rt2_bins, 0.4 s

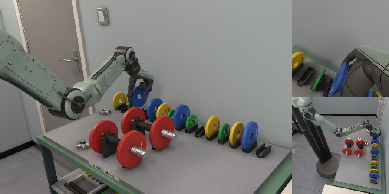R 538 574 117, -12 17 -98, 81 58 0, 66, tips 20 -2 149, 20 112 150, 8 54 75, -13 52 67. Base. Camera 387 -696 554, 13 93 -33, 98 -17 -8

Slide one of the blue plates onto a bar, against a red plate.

0 137 84 181 128 128 128 144 128 128 128 128 128 128 128 128 128 128 128 128 128 128 128
